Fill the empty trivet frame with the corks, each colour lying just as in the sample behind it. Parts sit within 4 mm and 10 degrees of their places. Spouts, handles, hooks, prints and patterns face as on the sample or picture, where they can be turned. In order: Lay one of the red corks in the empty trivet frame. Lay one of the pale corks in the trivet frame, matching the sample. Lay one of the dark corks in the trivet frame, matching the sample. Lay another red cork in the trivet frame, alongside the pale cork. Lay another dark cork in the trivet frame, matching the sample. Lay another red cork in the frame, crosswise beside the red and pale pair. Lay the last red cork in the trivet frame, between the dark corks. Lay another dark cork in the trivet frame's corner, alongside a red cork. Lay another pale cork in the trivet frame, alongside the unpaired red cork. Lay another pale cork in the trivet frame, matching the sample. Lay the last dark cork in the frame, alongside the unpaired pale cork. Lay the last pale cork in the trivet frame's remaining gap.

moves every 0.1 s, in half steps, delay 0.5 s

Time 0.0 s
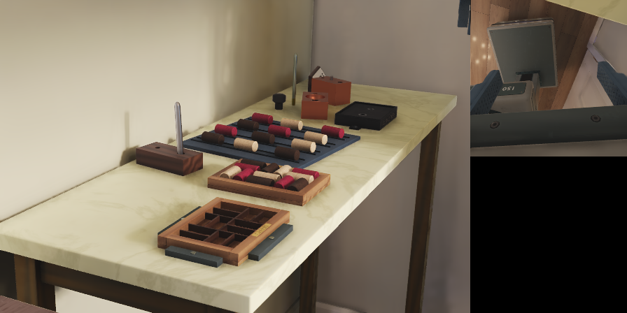C517 R626550651500600500510500599110e685448603

hold
B502500503
B506500512
B512500525
B518501539
B523501551
R498500498 B528502560
R498500498 B532502567
B536502573
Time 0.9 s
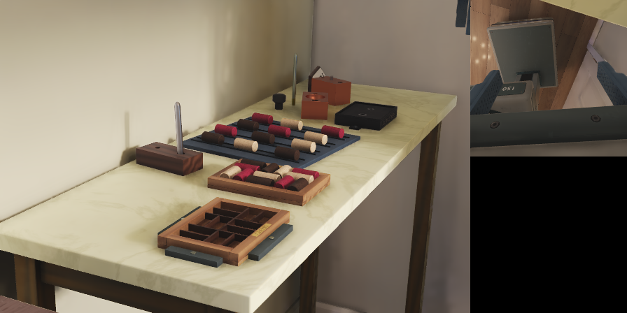C517 R623550649500600500507500600110e683448602

B538503577
B539503582
B539503583
B539503579
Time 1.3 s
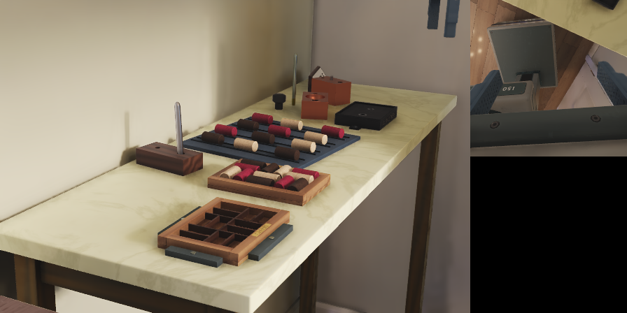C517 R604550637500600500491500600110e671448600

B537503576
B535503571
B531502563
B526502553
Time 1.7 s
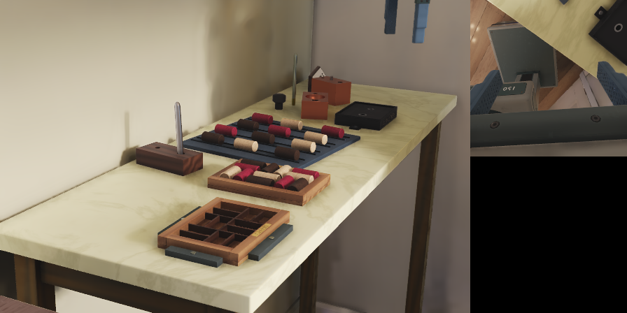C517 R581550614500600500469500595110e655448594

B521501542
B516501532
B510501519
R500500503 B504501509
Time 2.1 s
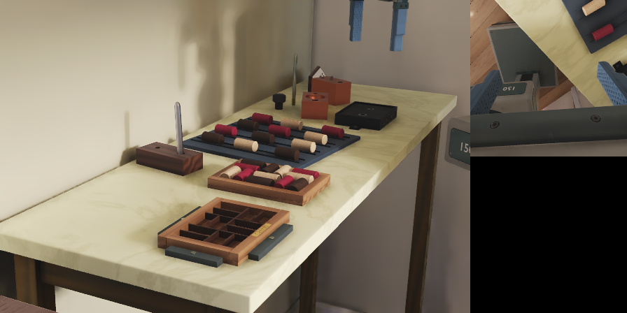C517 R565550590500600500449500586110e642448586

hold
hold
hold
R500502503500498500481 B500500500
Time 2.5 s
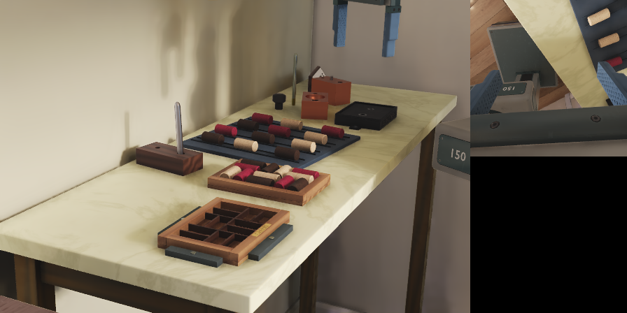C517 R559550577500600500441500581110e636448581

R502514514500490500500
R506530530500482500470
R509554551500472500500
R510566567500468500482
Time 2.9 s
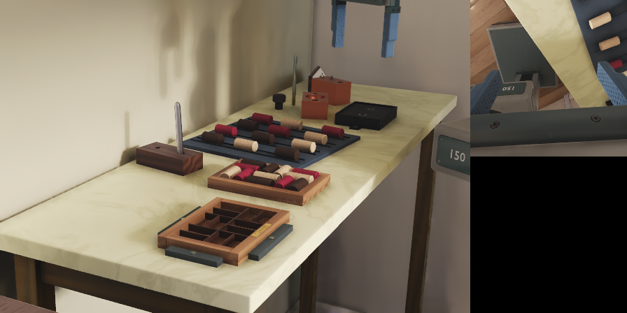C517 R559550577500600500441500581110e636448580

R509558560500470500500
R507540540501476501500
R505520520501486501500
hold
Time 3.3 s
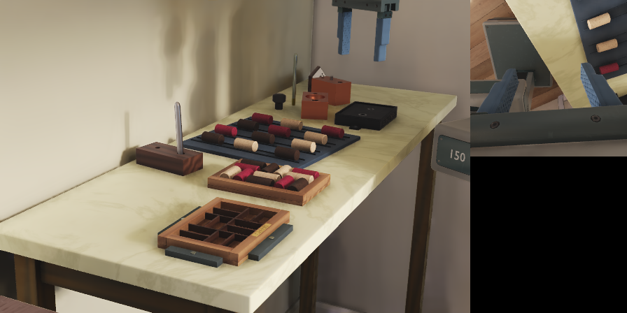C517 R560556583500600500432500573072e633448579

hold
hold
R498508510
R495516521
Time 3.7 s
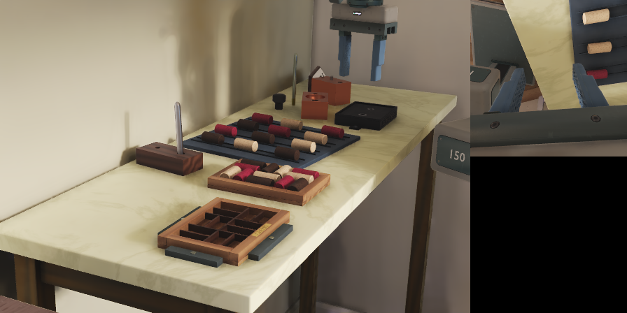C517 R562565592500600500420500561054e626448576

R491530538
R489540550
R486552564500502500500
R483558573
R484562577
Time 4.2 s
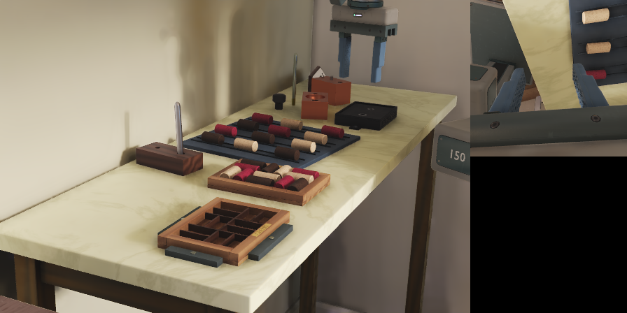C517 R562566593500600500420500560054e624449575

R485560576500502500500
R486552567
R489544556
R493532539
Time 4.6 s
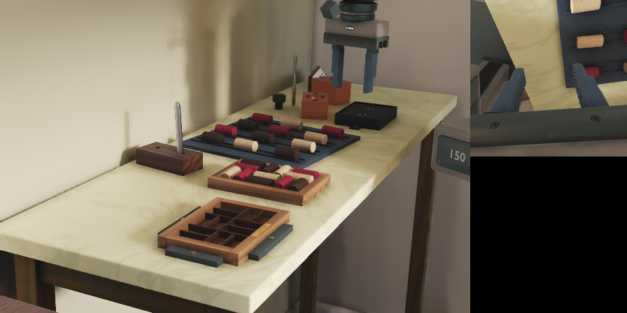C517 R559575604500600500421500561054e606453571

R495520527
R498510513
hold
R500500500
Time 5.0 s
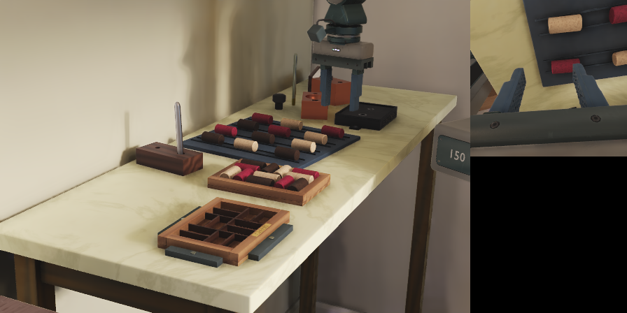C517 R556587619500600499421501562054e590460577

R499498499500502500500
hold
R500500500
R500502500500500500497
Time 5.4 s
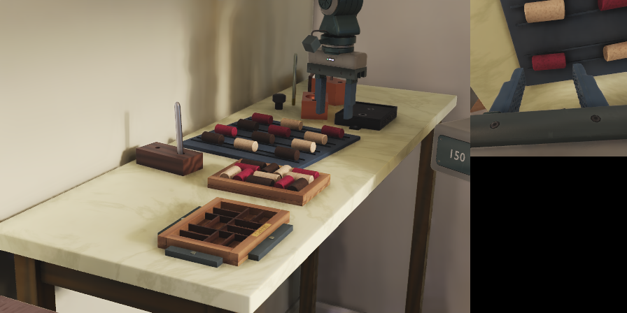C517 R555591624500600500421500562054e586462580

R500510500500498500500
R500520500
R501524501500498500500
R501524501500498500500
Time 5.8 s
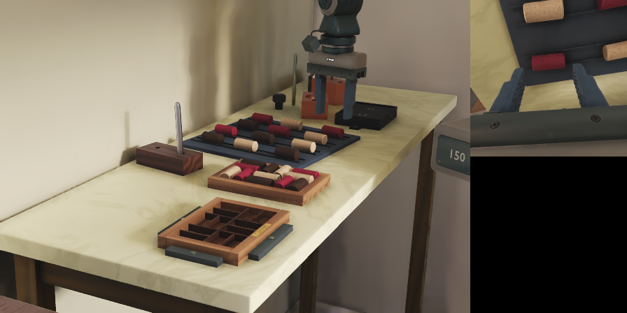C517 R555591624500600500422500562054e586462580

R501520499
R500518500
R500512500
R500506500
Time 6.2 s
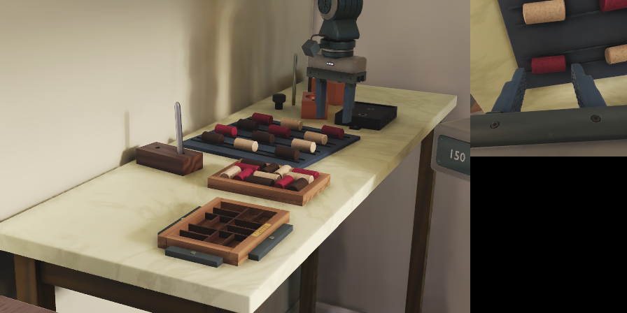C517 R555594624500600500421500562051e584464582

hold
hold
R500500500500500500486
hold
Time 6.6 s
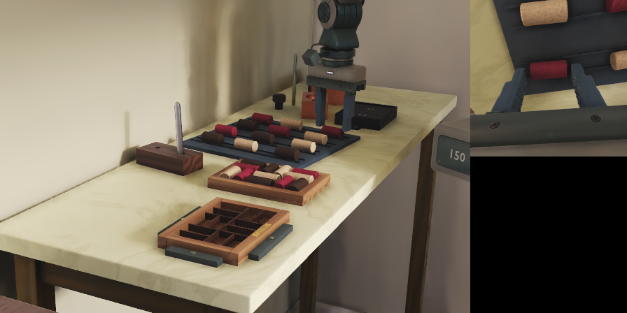C517 R555598624500600500421500561051e582465583

hold
hold
R500498500
R500486500501500501493
R499474499501500501504
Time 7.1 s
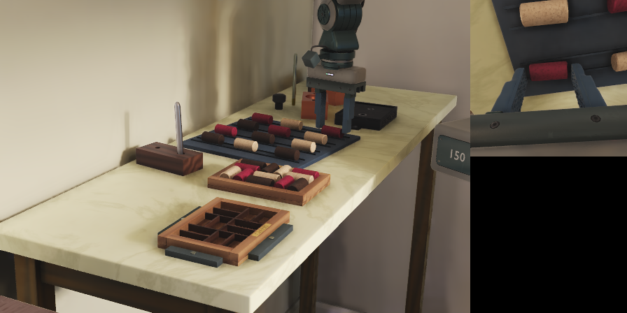C517 R555598624500600500421500561043e582465584

R495462486500506500500
R490460468499514499500
R481462444501522499500e521484443
R475470425500528500500e519488434
R467480405500528500500e519492431
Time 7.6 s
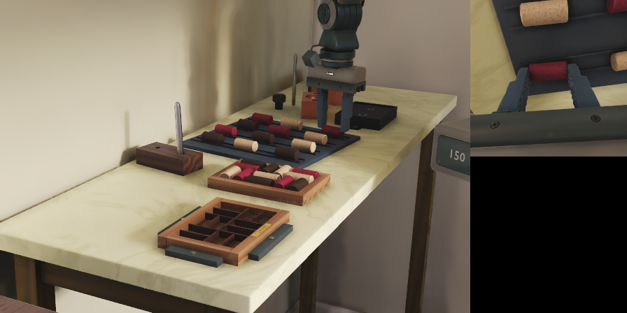C517 R555596624499600500421500561043e584464582

R464486395500528500500
R461492389500528500500
R461496389500530500500
R461500389499530499500
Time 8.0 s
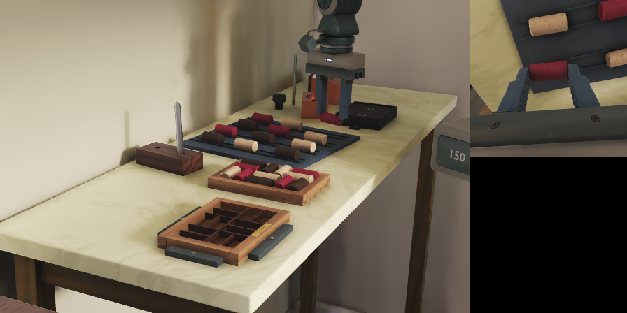C517 R552588616500600500428500570043e589460572

R463500388497530500500
R463500388499528501500e506516432
R461500389499528501500e506520429
R463500388500528500500
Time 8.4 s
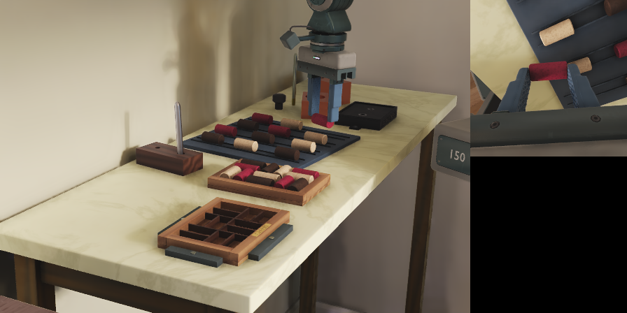C517 R544586591500600501446499584043e591460558

R461500389500530500500
R461500389500530500500
R461500389499528501500
R461500389499528501500
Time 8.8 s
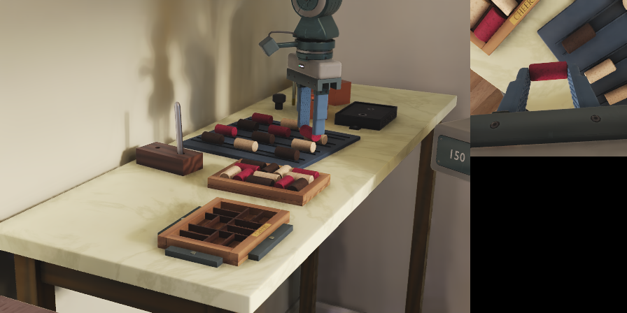C517 R537586571500600500462500592043e593464544

R463500391499528501500e501540436
R461502389500530500500e501546436
R461502389500530500500e498548442
R463500388499528501500e498550448
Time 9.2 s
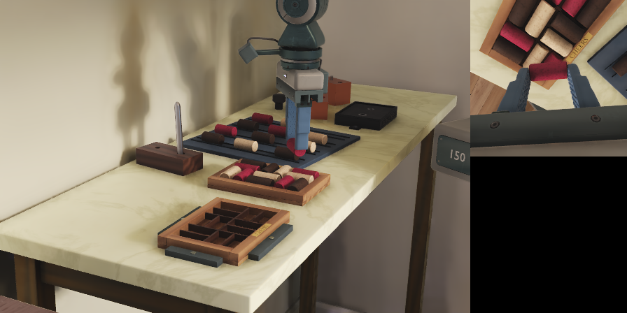C517 R529586548501600501482499598043e593470531

R463500391499528501500e495552450
R463504388499528501500e489558453
R461508392497530500500e483562458
R466510404497528500500
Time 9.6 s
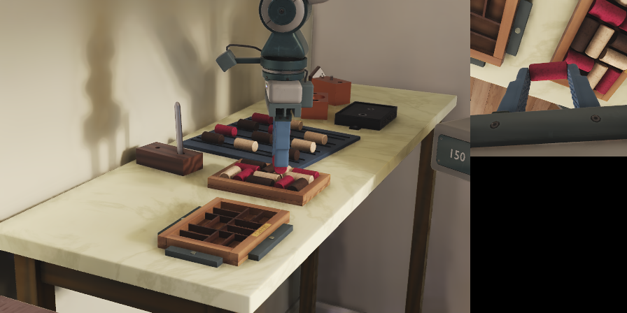C517 R521586525500600501503499600043e594479518

R471512418500528500500
R479516441500524500500
R486520461499520501500
R494512484
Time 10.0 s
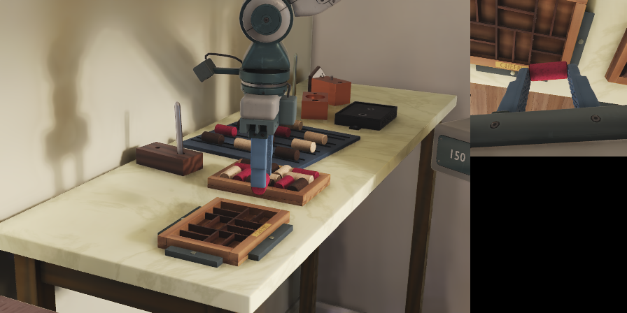C517 R513586502500600501523499597043e592491508

R499504496
R500500500500500500500
hold
hold
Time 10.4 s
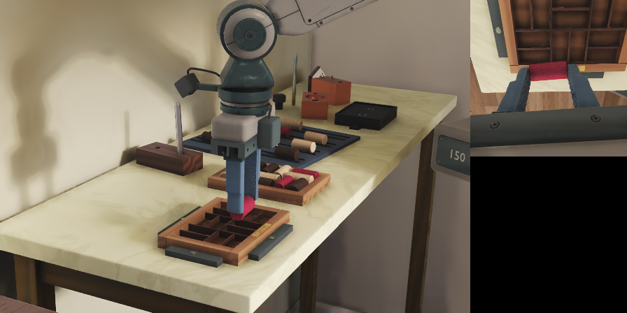C517 R508589487501600501540499591043e589501503

R494510500
R489522497500502500500
R490528495
R494522497
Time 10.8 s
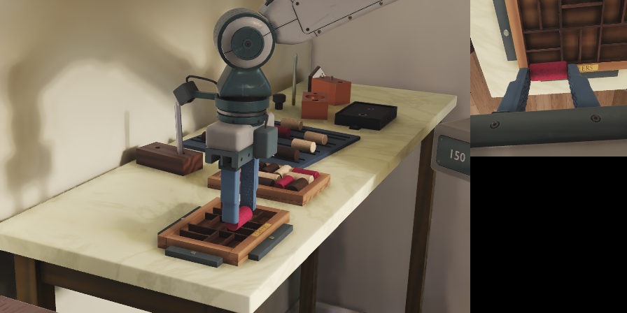C517 R507590486500600500543500590043e588501503

R500518500
R500518500
R500516500
R500512500
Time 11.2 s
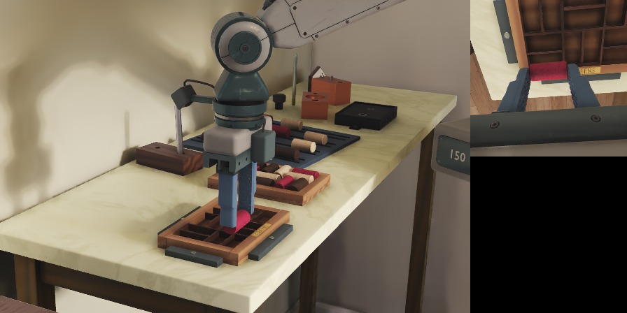C517 R506593485500600500544500590043e586504503

R500508500
R499506501500500500510
R499504501500500500505
hold
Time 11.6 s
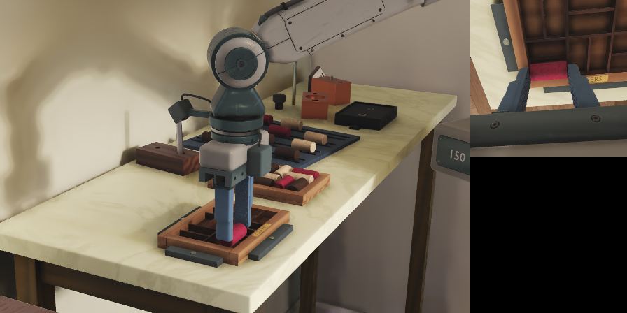C517 R506597485500600500544500590043e586506502

hold
R500498500
R500486500
R501472501500498500500
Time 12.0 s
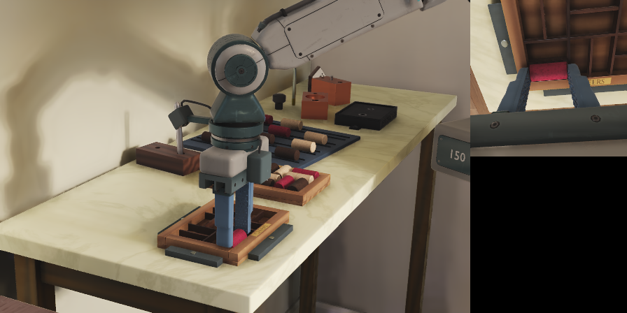C517 R506599485500600500544500590051e585507502

R505458514500490500500
R509454530500482500503
R516458553500474500500e519450518
R522466572500468500500
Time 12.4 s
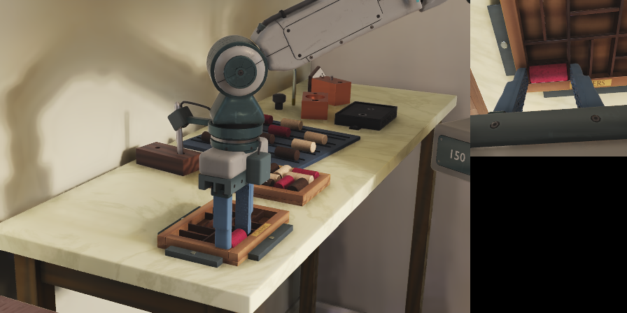C517 R505599485500600500544500590048e585506502

R527476592500464500500
R529482606500464500500
R530490610501464499500
R532494609501464499500
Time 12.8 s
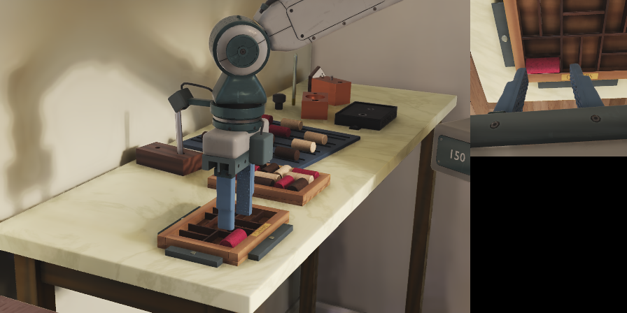C517 R507590489500600500536500593051e588498505

R532498609501464499500e502452547
R532498609500464500500e502456550
R532500609501466501500
R532500609500466500500
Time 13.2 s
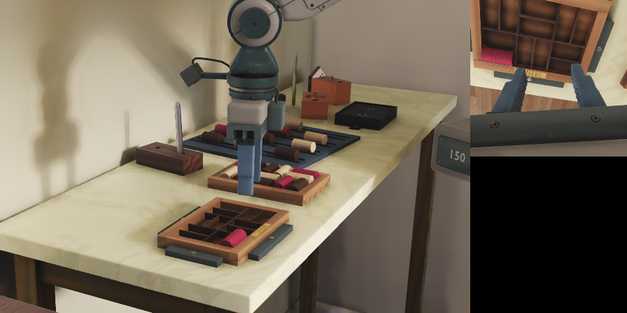C517 R512586509500600499512501599051e591485514

R530500610501464499500
R530498610501464499500
R532500609501464499500
R532498609500464500500
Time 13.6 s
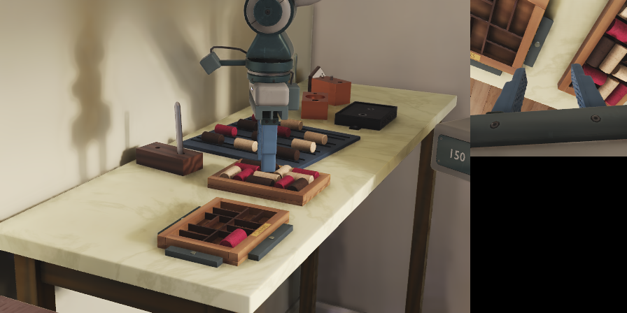C517 R519585531500600499486501599051e591475525

R530500610500464500500e493478561
R530502610501464501500
R532506609503466500500
R532508606501466499500
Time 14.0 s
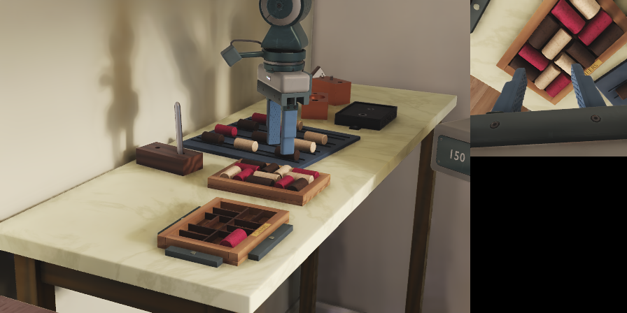C517 R526585553500600500462500592051e590468538

R528514596500464500500
R522518580500464500500
R516524559500470500500
R511528536501476499500
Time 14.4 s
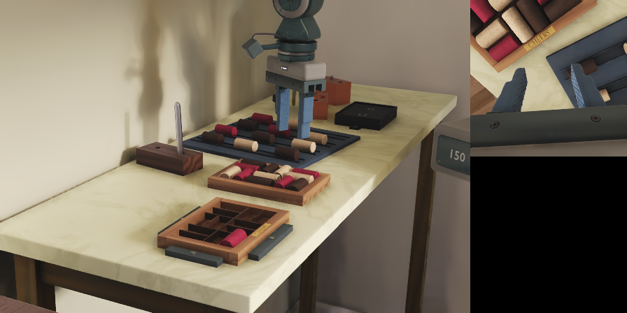C517 R532586576500600500440500580051e588464552

R505520517
hold
R500500500500500500500
hold
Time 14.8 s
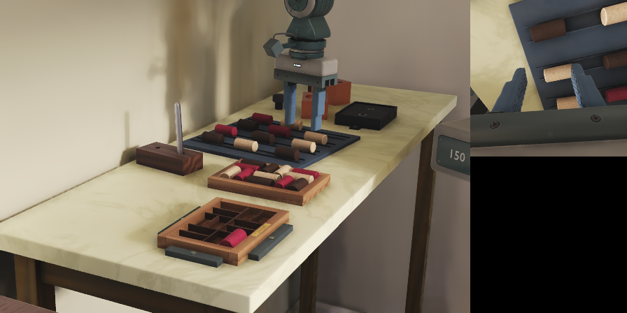C517 R538589595500600500422500562051e585464563

R500502500
R499514501
R497526500
R497528500
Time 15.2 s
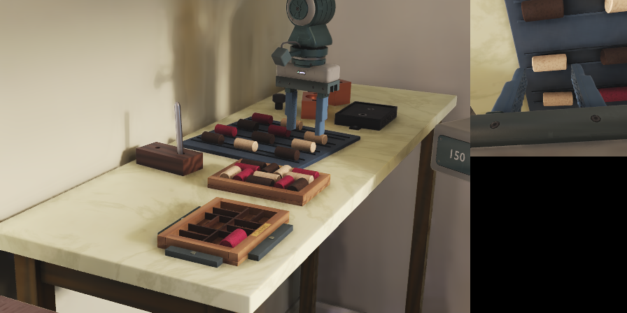C517 R539592598500600500417500556051e583465565

R499520499
R500512500
R500506500
hold
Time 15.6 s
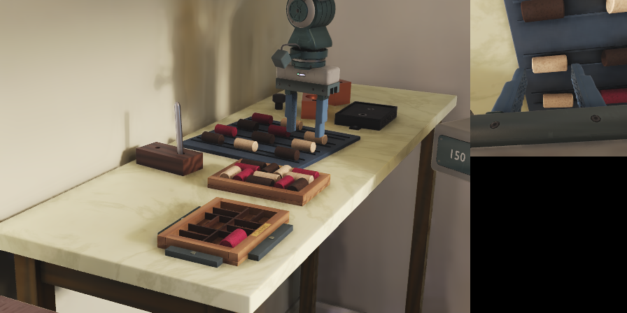C517 R538595598500600500417500556051e581466566

hold
R500498500500500500487
hold
R500500500
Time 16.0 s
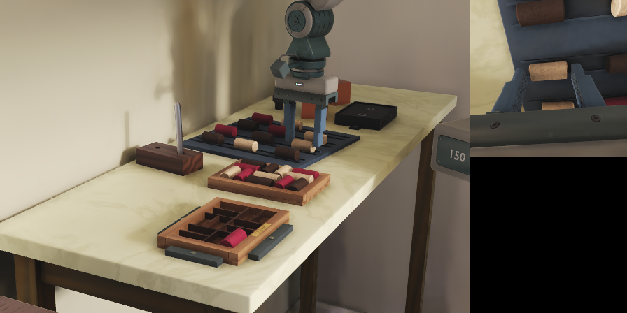C517 R538598598500600500417500556051e579468566

hold
R500498500
R500486500500500500494
R500474497e519488488
R496464487e525484480
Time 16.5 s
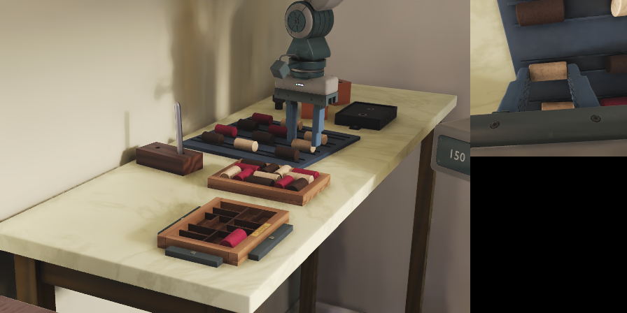C517 R538598598500600500417500556043e579468566

R489460473500498500500e527484476
R479462454500496500500
R473470435500496500500
R467480416500496500500
R462486405500496500500
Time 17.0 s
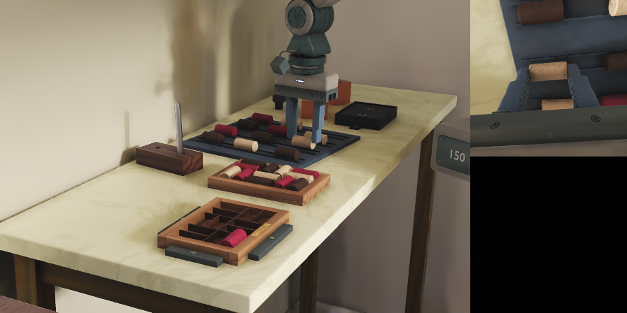C517 R538593597500600500417500556043e582466564

R459492402500496500500
R458498400500496500500
R458500400499496501500e494520449
R459500402499496501500
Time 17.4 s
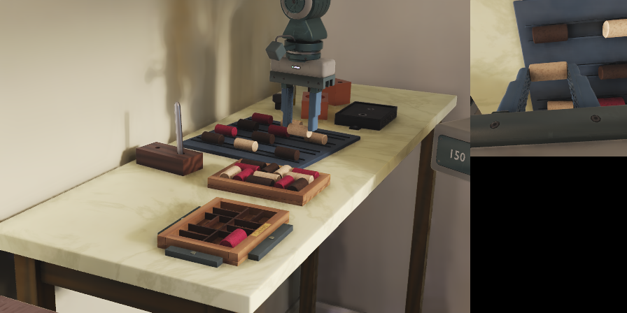C517 R534587587500600500416500554043e586464557

R459500402500496500500
R459500402500494500500
R459502402
R461502401499496501500
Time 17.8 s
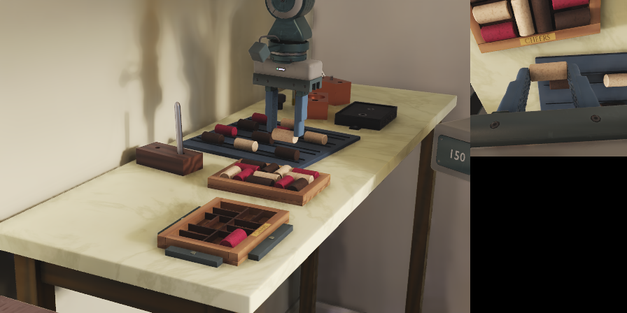C517 R525586567500600501414500552043e586467547

R461506401499496501500
R461510403500496500500e484544453
R464516413500496500500e482546457
R469520428500496500500e482542465
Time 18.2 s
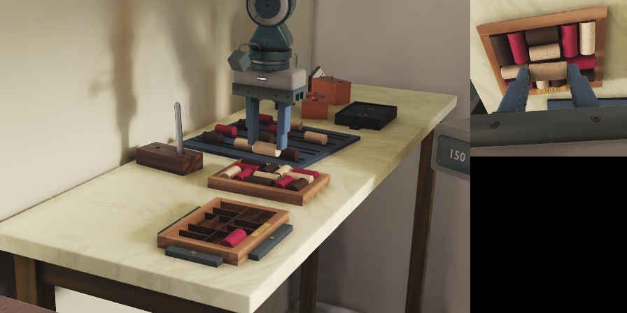C517 R517586546500600501413500549043e584472538

R478524449499496501500e483534475
R486528467
R492520483499498501500
hold
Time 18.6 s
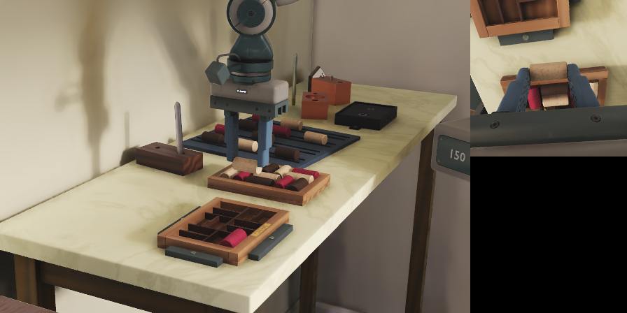C517 R508587526500600501411500546043e581481528

hold
hold
R500508503
R501516504
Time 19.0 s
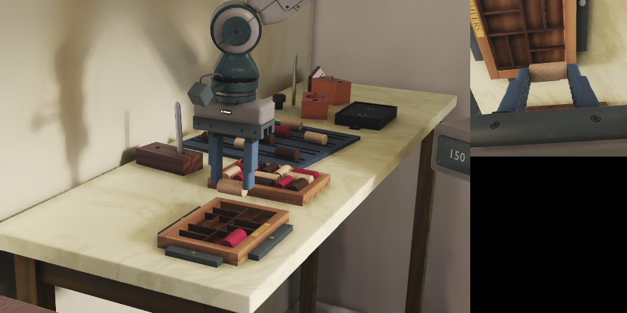C517 R504593516500600500410500544043e578486524

R501520504
R500518503
R501516501
R500514500
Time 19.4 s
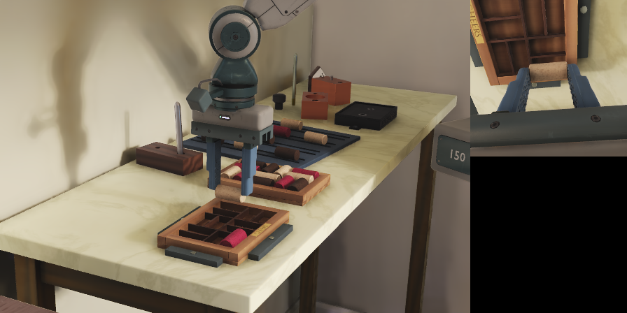C517 R504593516500600500410500544043e578486525

R500508500
R500504500500500500510
R500502500500500500505
hold
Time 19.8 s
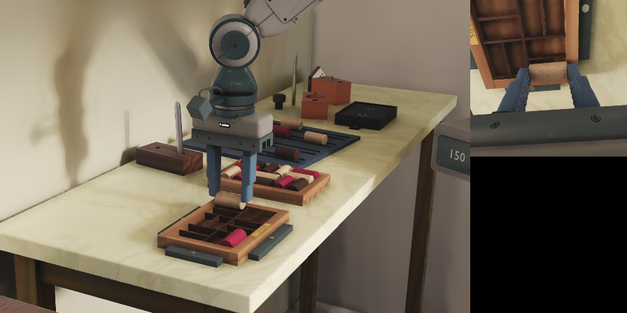C517 R504597517500600500410500544043e576488524

hold
R500496500
R500484500
R500472503
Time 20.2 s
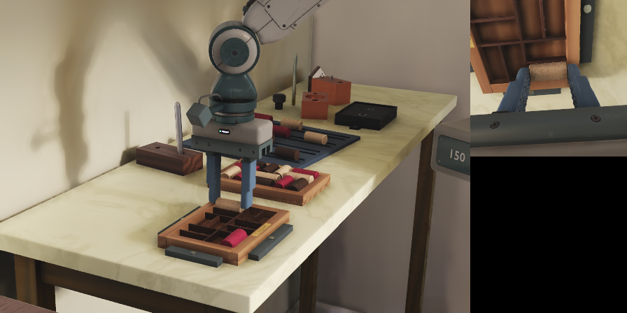C517 R504598517500600500410500544053e576489524

R502462514
R507460531500502500503
R509462554500504500500
R512468576500504500500
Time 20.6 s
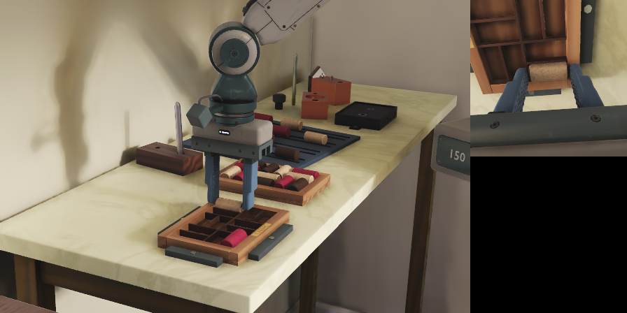C517 R504598517500600500410500544048e576488524

R514478595500504500500
R518484608500504500500e504470543
R516490613501504499500
R518494611501504499500
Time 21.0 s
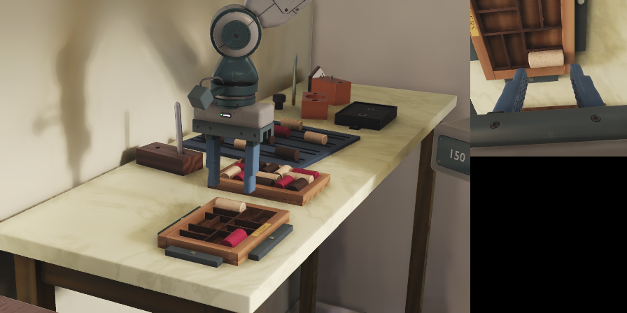C517 R505591521499600500411500545051e579482528

R517498614500504500500
R517500614500504500500
R519500613500504500500
R518500611500504500500
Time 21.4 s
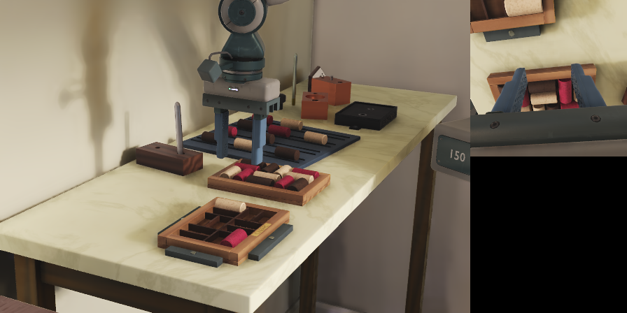C517 R508586541499600500412500547051e580476537

R517500614500504500500
R517502614501504499500e485498546
R518506611501504499500e484502545
R518510608500504500500e482506549
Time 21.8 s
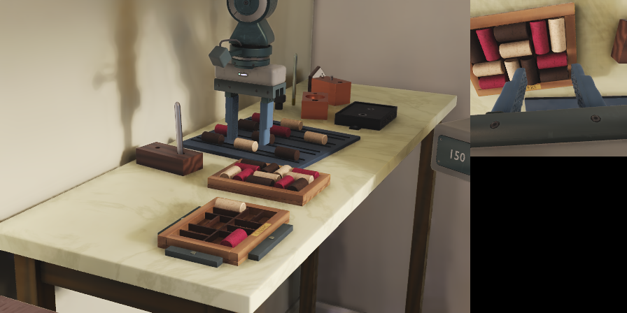C517 R512586564500600500413500550051e579472548

R515514600500504500500
R513518586500504500500
R510526559501504499500
R507528537
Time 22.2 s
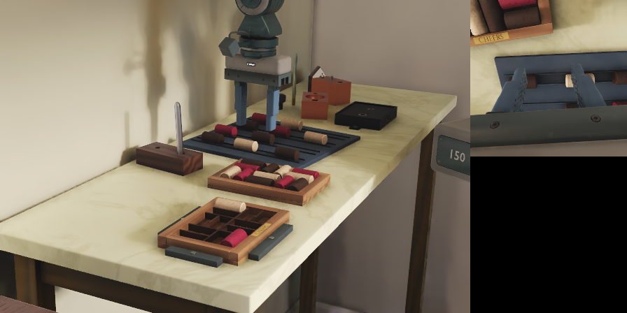C517 R516586588500600500415500552051e576471559

R502518517
hold
R500500500
hold
